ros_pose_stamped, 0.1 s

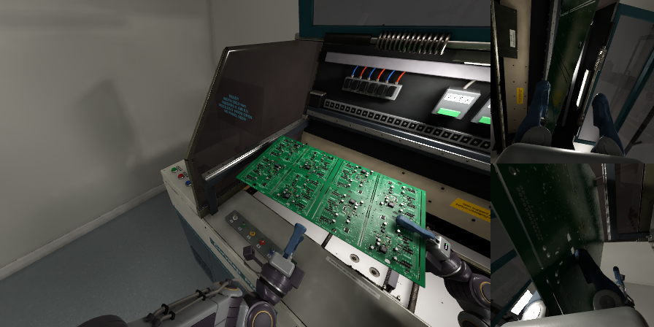R 462 -395 318, 70 61 38, 29 25 -92, 10. L 457 -149 309, 71 -63 31, -24 20 95, 59. Base. Head -5 38. Camera 245 -7 699, 78 -6 -62, -8 -100 0
right_pose: {position: {x: 0.4617, y: -0.3945, z: 0.3182}, orientation: {x: -0.505, y: 0.231, z: -0.345, w: 0.756}}
right_gripper: {position: 0.0099}
left_pose: {position: {x: 0.4571, y: -0.1487, z: 0.3088}, orientation: {x: 0.536, y: 0.237, z: 0.333, w: 0.739}}
left_gripper: {position: 0.0589}
base: {forward: 0.0000, left: 0.0000, turn_left: 0.000}
head: {pan: -0.081, tilt: 0.669}

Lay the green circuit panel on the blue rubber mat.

right_pose: {position: {x: 0.4622, y: -0.3938, z: 0.3208}, orientation: {x: -0.493, y: 0.225, z: -0.349, w: 0.764}}
right_gripper: {position: 0.0000}
left_pose: {position: {x: 0.4741, y: -0.1664, z: 0.3155}, orientation: {x: 0.528, y: 0.223, z: 0.343, w: 0.744}}
left_gripper: {position: 0.0439}
base: {forward: 0.0001, left: 0.0000, turn_left: 0.000}
